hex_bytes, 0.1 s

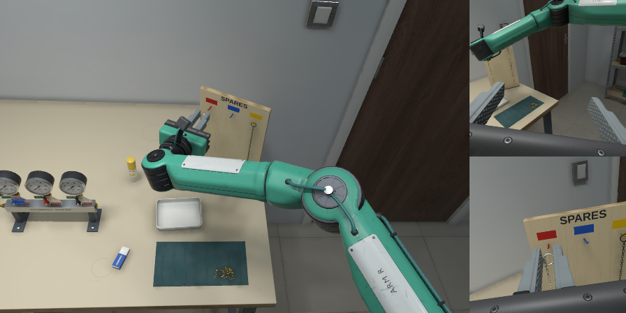R -21 709 741, 36 9 93, 93 -1 -36, 14. L -175 683 77, 69 7 72, 69 24 -69, 110. Camera 1034, 7 75 65, 100 -9 0

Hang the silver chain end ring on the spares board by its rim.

8097FD860800800800E24800800800800800800000
